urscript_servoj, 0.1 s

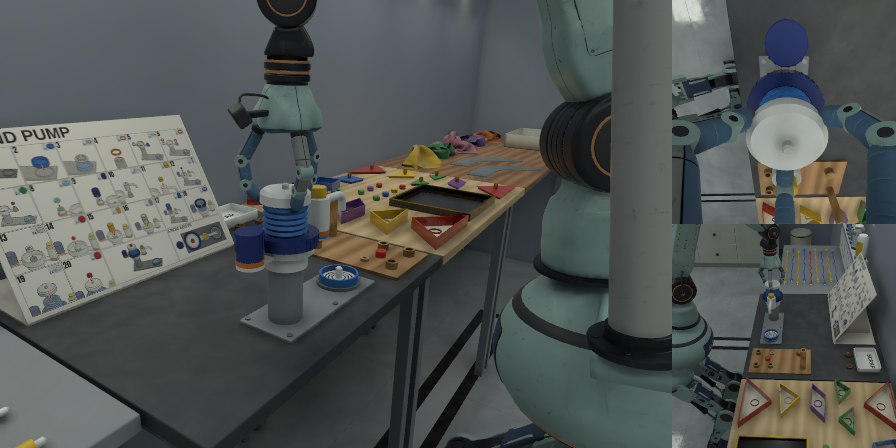R joints -30 4 118 -8 49 66, 324 187 204, 2 -1 -100, 86 -51 2, 63, tips 0 -36 145, 35 22 146, -35 21 146. Torso joints 214. Base. Camera -79 701 376, 50 -81 -31, -84 -54 4
servoj([-0.5315, 0.0713, 2.0646, -0.1442, 0.8526, 1.1494])
rq_move(142)
set_thumb([0.000, -0.036, 0.145])
set_index([0.035, 0.022, 0.146])
set_middle([-0.035, 0.021, 0.146])
set_torso([0.214])
set_base([0.000, 0.000, 0.0000])

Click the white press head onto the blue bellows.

servoj([-0.5317, 0.0752, 2.0666, -0.1453, 0.8522, 1.1508])
rq_move(168)
set_thumb([0.000, 0.005, 0.123])
set_index([-0.017, -0.009, 0.107])
set_middle([0.016, -0.009, 0.107])
